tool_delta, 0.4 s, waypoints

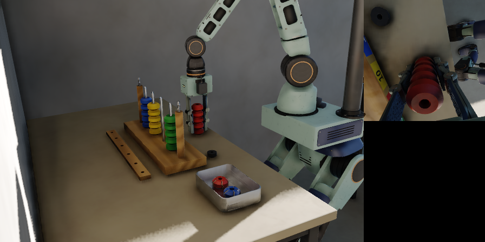R 35 453 1203, 0 100 0, 91 0 42, 40. Base. Camera 484, -2 34 94, 100 5 0

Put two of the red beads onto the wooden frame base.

R488474362500500500494
